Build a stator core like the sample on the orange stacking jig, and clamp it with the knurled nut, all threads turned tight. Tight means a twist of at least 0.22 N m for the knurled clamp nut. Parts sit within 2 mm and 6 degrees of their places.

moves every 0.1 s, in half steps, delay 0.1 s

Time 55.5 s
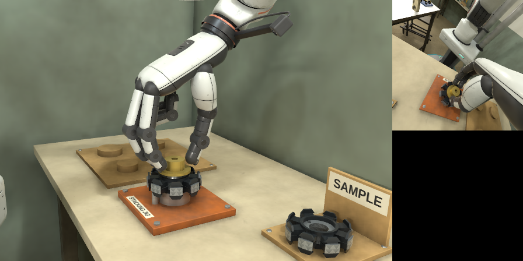C515 R493552404500600501411500455036t521538676i534594677m509595677r486559587l469556579e447437370

R498496501497396500500r500498505l501500503
R498494501497396500500r500500503l501500502
R500496500499394498500l500501502
R499498498498398497500
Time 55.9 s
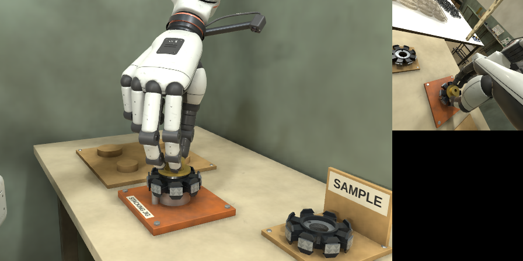C515 R493552404499600501480501402036t521538676i534594677m509595677r486557593l470555584e434432373

R496498498498396497500r500500501
R497498500499398498500
R499496498499396498500
R498498497499394498500
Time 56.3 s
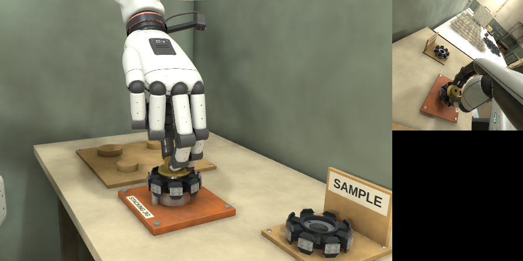C515 R493552404499600500546501411036t521538676i534594677m509595677r486557594l470556585e424427366

R496498498502394499500
R496498498502398499500t501502500m500499500
R496498498500416497500t501505500i500497500m500496500
R498500497500436497500
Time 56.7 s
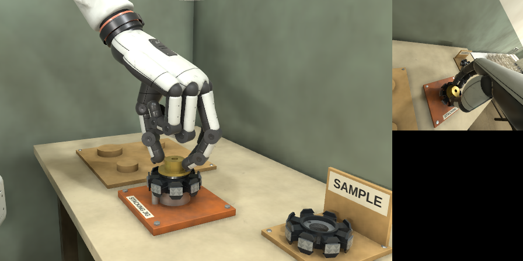C515 R492552404499600499597501476032t521540676i534593677m509594677r486557594l470556585e408422346

R499502498503464498500t500504500i500497500m500496500
R499500498503492498500t500503500i500497500m500496500
R499500498502534499500t500499500i500502500m499500500
R502500499500574500500t500508498i499498500m499497499r500500498l501500498
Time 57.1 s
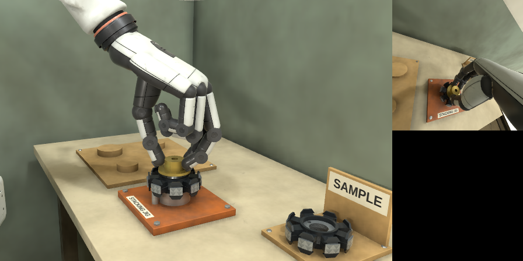C515 R492552404500600500598500481027t522542677i534591678m509590678r486557594l470556585e407422345

R501500502500592500500t501517495i498494498m499493497r500500496l501500496
R501500502500598500500t503527492i498488497m500488496r500500496
R503500500498598501500t505529490i498487496m500488495r500500496l501501496
R503498500500598503500r500500496l501501496
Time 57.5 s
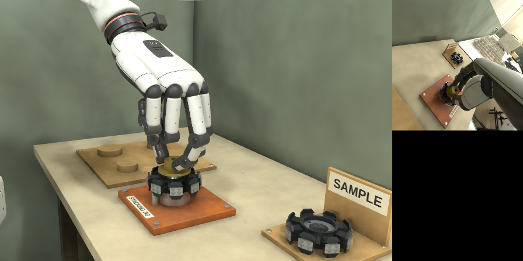C515 R492553404501600500561500421022t520545676i533589677m509588677r486557589l470556580e419425361

R503498500500600503500t505525492i498489497m499490496r500500496
R504500499500600503500t504523493i499490497m499491496r500501496l500501497
R504500499501598502500t504521493r499501496l500501497
R503500498500598500500t504519494i499491497m500493497r499501496l500501497
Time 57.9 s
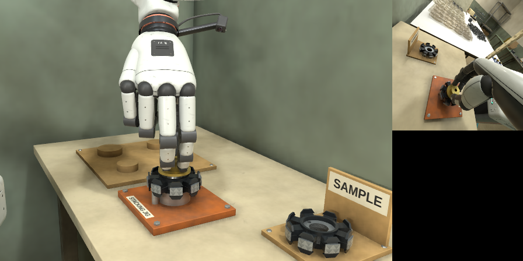C515 R493553404500600500489500401022t520545676i534589677m508588677r486557584l470558576e433431373

R503498498501596502500l500501497
R502500496501598502500t504518495i498492498r500502498
R502500496501598502500t504518495l500501498
R502498496501600502500t504515496i499493498m500494498l500501499
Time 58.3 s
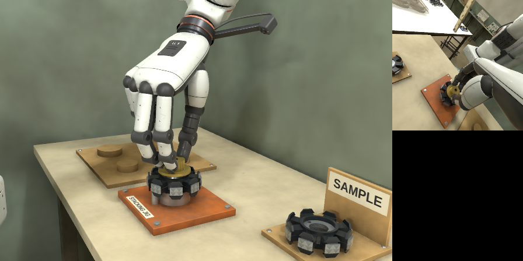C515 R493553404500600499425500434022t520545676i534590678m508588677r486559581l469559573e444437374

R499500496503598500500t501506498i500497499m500498499r499500500
R499500496503594500500t499500500i501500500m500501500r500499501l500499501
R499498496503564500500t500499500i500501500
R499496496t501499500i500502500m500502500
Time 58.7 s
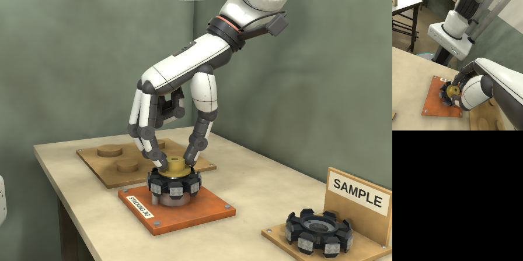C515 R493553404499600499400499492026t519543676i534591678m508589677r486558581l469558573e448437368

R498496497504470499500t501498500i499503500m500502500
R499494498503422500500t501498500i500503500m500503500
R498496501500400500500i500501500
R498498501499394498500t501498500m500502500r500499503l501500502
